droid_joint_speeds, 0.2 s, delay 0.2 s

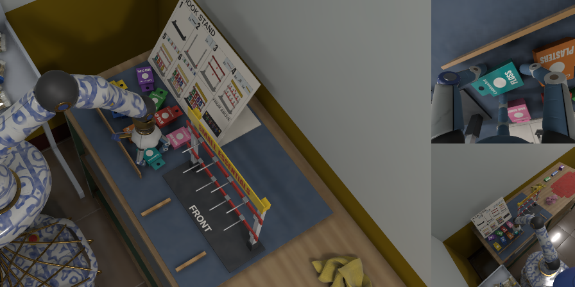R joints 16 43 10 104 -14 34 -34, 518 -66 29, 0 -2 -100, 79 61 -1, 67, tips 0 -41 147, 36 21 146, -36 21 146. Torso joints 585. Base. Camera 151 -872 1674, 30 38 -87, 84 -54 5

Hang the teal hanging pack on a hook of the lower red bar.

[0.00, 0.00, 0.00, 0.00, 0.00, 0.00, 0.00, 0.60, 0.000, 0.000, 0.001, -0.010, -0.005, 0.000, -0.007, 0.002, 0.000, 0.000, 0.000, 0.000, 0.00]
